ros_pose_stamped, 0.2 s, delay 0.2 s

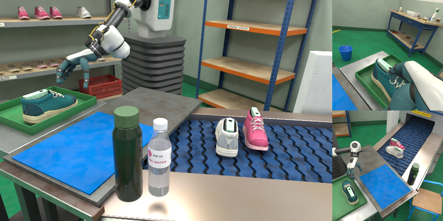R 388 -673 145, 23 -39 -89, -66 -73 15, 82, tips 15 -2 125, 21 95 126, 4 96 126, -13 96 121, -28 96 107. Camera 1268 -963 442, -69 59 -42, 64 77 3
pose: {position: {x: 0.3882, y: -0.6733, z: 0.1450}, orientation: {x: 0.913, y: -0.334, z: 0.183, w: 0.148}}
gripper: {position: 0.0825}
thumb: {thumb_x: 0.0146, thumb_y: -0.0021, thumb_z: 0.1246}
index: {index_x: 0.0213, index_y: 0.0952, index_z: 0.1256}
middle: {middle_x: 0.0036, middle_y: 0.0956, middle_z: 0.1257}
ring: {ring_x: -0.0126, ring_y: 0.0957, ring_z: 0.1214}
little: {little_x: -0.0280, little_y: 0.0960, little_z: 0.1066}

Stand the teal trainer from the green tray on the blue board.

pose: {position: {x: 0.3141, y: -0.7160, z: 0.1457}, orientation: {x: 0.822, y: -0.526, z: 0.178, w: 0.128}}
gripper: {position: 0.0826}
thumb: {thumb_x: 0.0147, thumb_y: -0.0020, thumb_z: 0.1246}
index: {index_x: 0.0212, index_y: 0.0957, index_z: 0.1257}
middle: {middle_x: 0.0036, middle_y: 0.0958, middle_z: 0.1257}
ring: {ring_x: -0.0125, ring_y: 0.0955, ring_z: 0.1213}
little: {little_x: -0.0281, little_y: 0.0965, little_z: 0.1064}
